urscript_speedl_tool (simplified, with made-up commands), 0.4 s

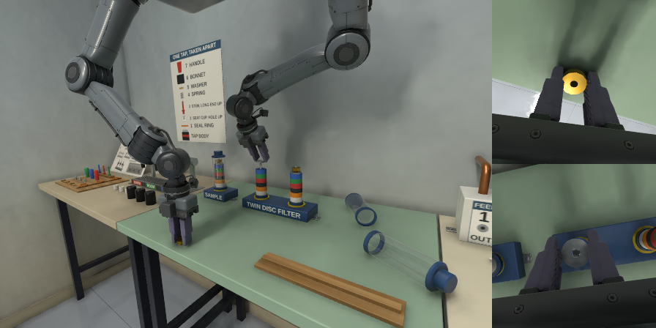R 49 142 852, 33 85 42, 79 -1 -61, 33. L -188 313 594, 0 100 0, 89 0 -46, 27. Base. Camera 1130, -1 19 98, 100 4 0

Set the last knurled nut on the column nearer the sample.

right: speedl(in_tool([-0.022, 0.001, 0.033, 0.01, 0.00, 0.00]), a=5)
right: rq_move(193)
left: speedl(in_tool([0.000, 0.000, 0.000, 0.00, 0.00, 0.00]), a=5)
left: rq_move(255)
set_base([0.000, 0.000, 0.000])
